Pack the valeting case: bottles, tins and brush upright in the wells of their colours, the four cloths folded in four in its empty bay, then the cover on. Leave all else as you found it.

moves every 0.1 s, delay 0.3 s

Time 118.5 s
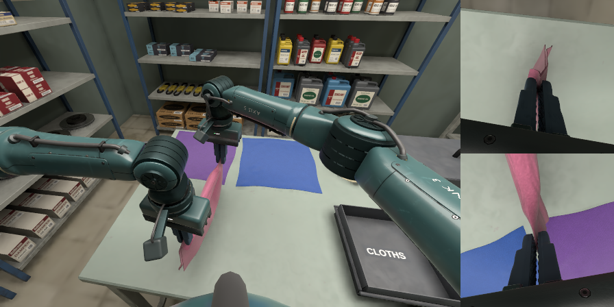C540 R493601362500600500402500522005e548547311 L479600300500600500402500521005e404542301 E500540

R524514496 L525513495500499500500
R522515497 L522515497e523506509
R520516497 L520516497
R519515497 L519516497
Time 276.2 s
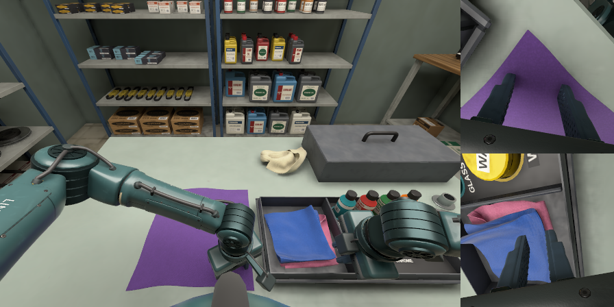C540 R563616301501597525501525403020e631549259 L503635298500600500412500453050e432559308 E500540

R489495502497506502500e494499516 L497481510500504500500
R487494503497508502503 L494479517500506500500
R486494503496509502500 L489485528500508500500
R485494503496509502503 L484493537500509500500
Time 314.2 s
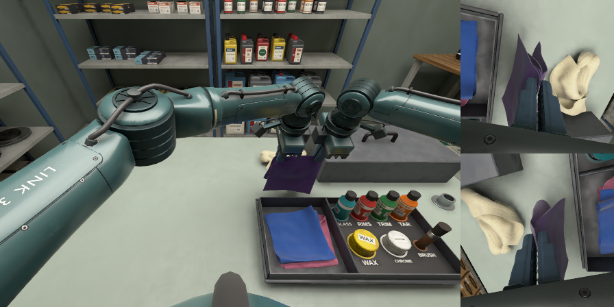C540 R564597356500596526500526404004e616542286 L537595355500597526500474597005e470536307 E500540

R500513479e508500490 L500512479
R500513479 L500513480
R500512480 L499513480
R500514479499499500500 L500514479500500499500
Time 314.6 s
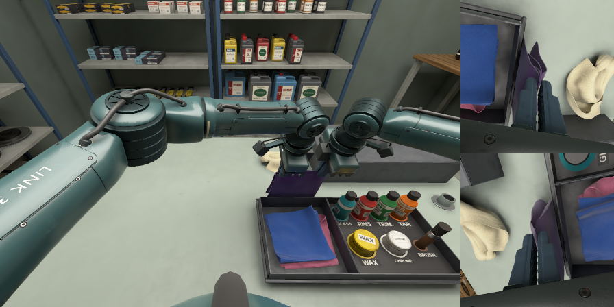C540 R564601346500596527500527404004e621543281 L537599345500596526500474596005e466535308 E500540

R500514480 L500514479
R500514480 L500514480
R499514480 L500514480e501501500
R500514480 L500514479
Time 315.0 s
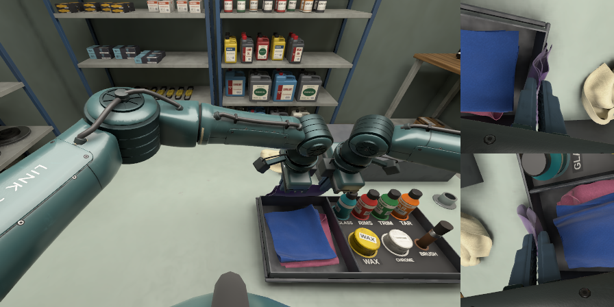C540 R564606337500597526501526403004e624543276 L537604337500596526500474596005e464537309 E500540

R500514480 L501513479
R500515480 L501514479
R500514480 L500514480
R500514479 L500514480
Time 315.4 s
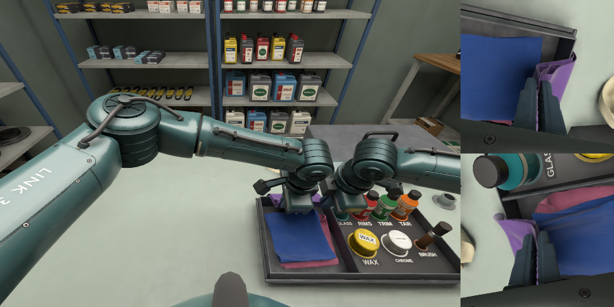C540 R564613328500597526501526403004e626546272 L537611328500596526500474596005e465539309 E500540

R500513480 L500514480
R500514480 L500514479
R500514480 L500513479
R500514480 L500513480e505504498
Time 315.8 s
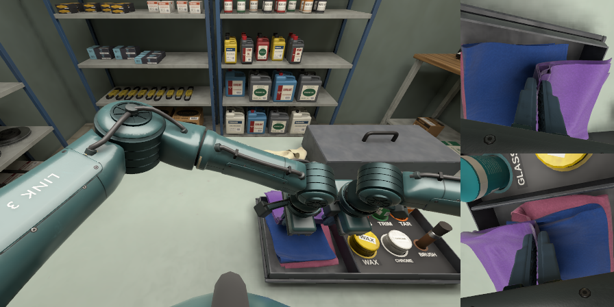C540 R564619319500597526501526403004e628548268 L537617319500596527500473596005e466542308 E500540

R500514480 L500514480499500500500e505503498
R500513481 L500513481
R500510485 L500510485
R500506490 L500506490
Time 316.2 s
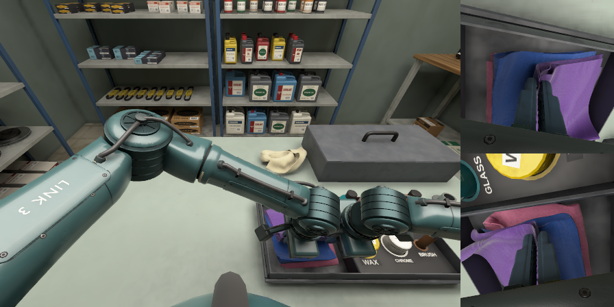C540 R564625311500597526501526403004e629550265 L537624310500596526499474596005e468544307 E500540

R500503495 L500504494
hold
L500500500
hold
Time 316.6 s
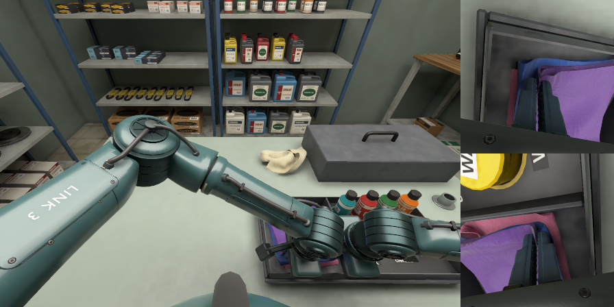C540 R564629305500597526501526403004e630551263 L537627305500597526499474597005e470546307 E500540

R500500500
R500500500500501500510 L500500500500500500510
R500500500500501500508 L500500500500500500507
hold
hold
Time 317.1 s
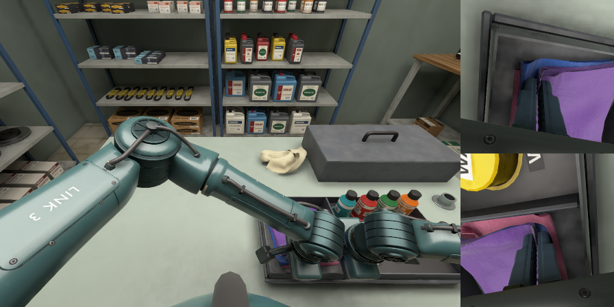C540 R564629305500597526501526403008e630551263 L537627304500597526499474597011e470546307 E500540

R500500500500499500508 L500500500500500500508
hold
hold
hold
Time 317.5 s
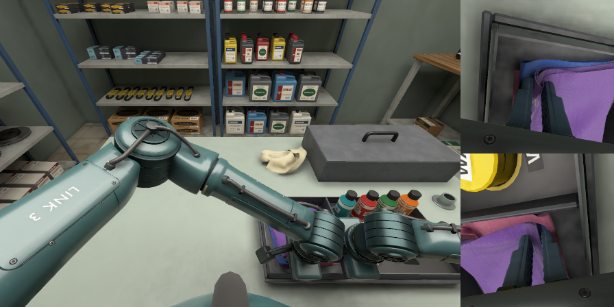C540 R564629305500597526501526403013e630551263 L537627304500597526499474597013e470546307 E500540

R500500500
R500499499 L500498499
R500496497 L500496497
R500493495 L500493496
R500491494 L500491495
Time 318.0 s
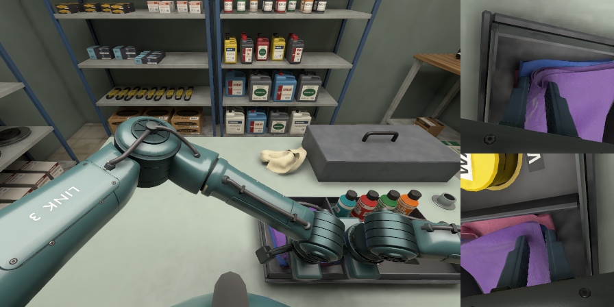C540 R564629304500597526501526403020e630551263 L537627304500597526499474597020e470546307 E500540

R500489495 L500489494
R500487495 L500487494
R500485495 L500485496
R500483496 L500483497
